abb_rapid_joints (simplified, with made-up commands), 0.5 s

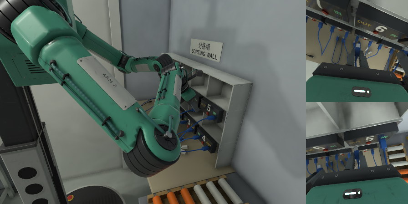R joints 38 37 -55 114 21 -86 61, 606 -181 269, 58 -4 -81, -7 -100 0, 15. L joints 53 10 -72 96 32 -98 78, 575 -41 259, 37 4 -93, 10 -99 0, 15. Torso joints 862. Base. Camera 190 -742 605, 32 85 -42, 94 -35 1
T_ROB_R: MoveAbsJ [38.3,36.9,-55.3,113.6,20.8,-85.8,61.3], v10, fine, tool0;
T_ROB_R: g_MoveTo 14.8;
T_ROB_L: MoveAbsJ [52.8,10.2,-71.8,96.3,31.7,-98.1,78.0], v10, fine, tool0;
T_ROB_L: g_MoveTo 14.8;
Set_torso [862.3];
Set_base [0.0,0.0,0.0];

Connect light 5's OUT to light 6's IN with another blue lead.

T_ROB_R: MoveAbsJ [38.5,37.1,-55.0,112.6,21.2,-84.3,60.4], v10, fine, tool0;
T_ROB_R: g_MoveTo 0.4;
T_ROB_L: g_MoveTo 0.0;
Set_base [0.1,0.0,0.0];
